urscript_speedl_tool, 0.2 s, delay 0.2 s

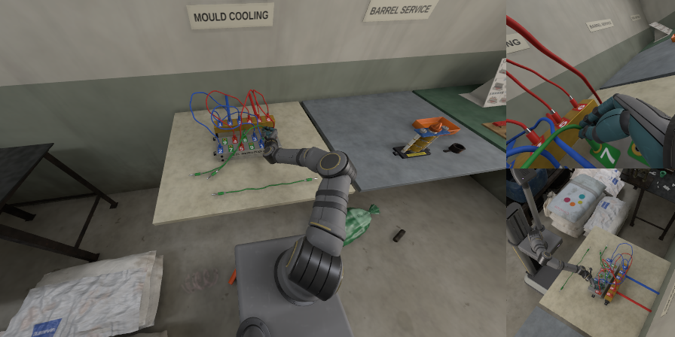R 62 575 729, -56 20 80, 82 -1 58, 0, tips 13 32 105, 21 43 106, 6 46 105. Base. Head -9 52. Camera 677, 0 78 62, 100 0 0

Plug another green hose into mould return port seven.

speedl(in_tool([0.000, 0.000, 0.000, 0.00, 0.00, 0.00]), a=5)
rq_move(253)
set_thumb([0.000, 0.000, 0.000])
set_index([0.000, 0.000, 0.000])
set_middle([0.000, 0.000, 0.000])
set_base([0.000, 0.000, 0.00])
set_head([0.00, 0.00])
